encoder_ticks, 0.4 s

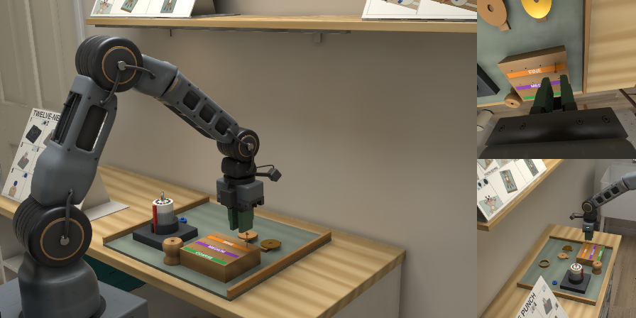R joints 18 19 112 0 48 -12, 454 -128 962, 0 -1 -100, -9 -100 1, 16. Torso joints 499. Camera -500 -845 1464, 77 58 -28, 59 -80 -3
2251,2269,3325,2043,2594,1910,16,499

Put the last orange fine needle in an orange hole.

2252,2283,3330,2041,2575,1909,16,499
